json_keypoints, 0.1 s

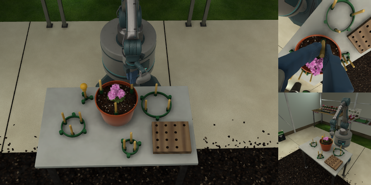R 387 -144 251, 0 0 -100, 99 13 0, 10. Base. Camera 1368 -579 1657, -52 25 -82, 41 91 2
{"arm": {"points": [387.5, -143.4, 371.0, 372.3, -145.6, 251.0, 402.3, -141.8, 250.9]}, "base": [0.0, 0.0, 0.000]}

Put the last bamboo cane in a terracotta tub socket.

{"arm": {"points": [387.9, -143.7, 351.7, 377.9, -145.3, 231.7, 398.0, -142.8, 231.7]}, "base": [-0.1, -0.2, 0.000]}
